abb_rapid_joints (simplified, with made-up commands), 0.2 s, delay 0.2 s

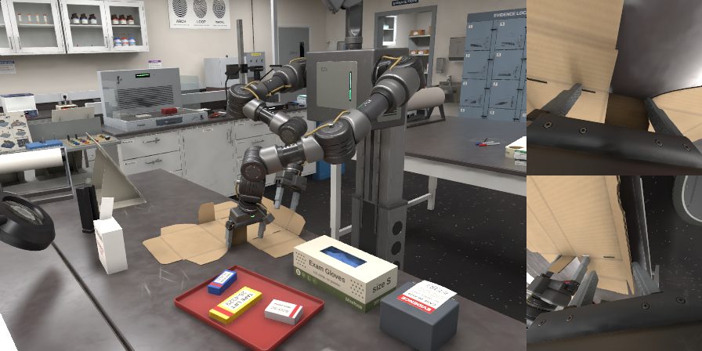R joints 80 -9 -119 108 -66 -46 112, 407 54 74, 43 22 -88, -90 -1 -44, 61. L joints 65 12 -83 57 -65 -8 38, 586 81 17, 1 -30 -95, 100 1 0, 110. Torso joints 940. Base. Camera 1174 1160 582, -50 -82 -28, -84 53 -4
T_ROB_R: MoveAbsJ [80.0,-8.8,-118.7,108.3,-66.1,-46.5,112.2], v10, fine, tool0;
T_ROB_R: g_MoveTo 60.5;
T_ROB_L: MoveAbsJ [64.6,12.5,-82.8,56.6,-65.3,-7.7,37.8], v10, fine, tool0;
T_ROB_L: g_MoveTo 110.0;
Set_torso [939.9];
Set_base [0.0,0.0,0.0];

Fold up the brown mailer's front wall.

T_ROB_R: MoveAbsJ [81.7,-7.3,-122.1,109.4,-60.7,-56.7,107.5], v150, fine, tool0;
T_ROB_R: g_MoveTo 59.8;
T_ROB_L: MoveAbsJ [64.6,11.8,-83.4,54.9,-65.1,-7.0,36.6], v40, fine, tool0;
T_ROB_L: g_MoveTo 109.9;
Set_torso [938.7];
Set_base [-0.1,0.0,0.0];
